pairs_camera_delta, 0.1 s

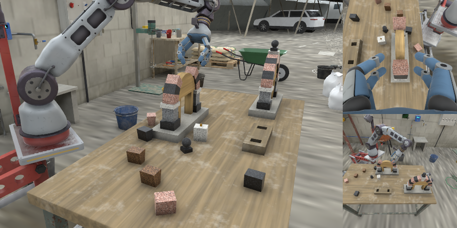R 82 -215 1070, -28 94 -22, -90 -17 41, 65, tips 18 -41 146, 18 41 146, -18 41 146, -18 -41 146. Base. Camera 423, 0 -94 -35

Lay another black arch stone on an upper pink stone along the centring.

position x=+10 y=-12 z=-26 rotation rx=-0.2 ry=+0.0 rz=+0.1 grip=+1 thumb thumb_x=+0 thumb_y=+0 thumb_z=+0 index index_x=+0 index_y=+0 index_z=+0 middle middle_x=+0 middle_y=+0 middle_z=+0 ring ring_x=+0 ring_y=+0 ring_z=+0 | base forward=+0 left=+0 turn_left=+0.0
